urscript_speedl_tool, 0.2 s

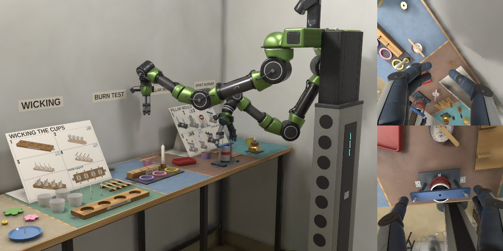R 192 502 2227, 0 100 0, 65 0 76, 126, tips 0 -73 146, 12 72 147, -12 72 147. L -224 358 2295, 0 100 0, -11 0 99, 33, tips 0 25 146, 12 -25 147, -12 -24 147. Base. Camera 1426, 0 19 98, 100 0 0

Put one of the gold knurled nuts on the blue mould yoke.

speedl(in_tool([0.015, 0.023, -0.195, 0.04, 0.05, 0.09]), a=5) # right
rq_move(0) # right
set_thumb([0.000, -0.008, -0.001]) # right
set_index([0.000, 0.009, -0.001]) # right
set_middle([0.000, 0.006, 0.000]) # right
speedl(in_tool([-0.162, -0.070, 0.122, 0.00, 0.00, -0.09]), a=5) # left
rq_move(189) # left
set_thumb([0.000, 0.000, 0.000]) # left
set_index([0.000, 0.000, 0.000]) # left
set_middle([0.000, 0.000, 0.000]) # left
set_base([0.000, 0.000, 0.00])
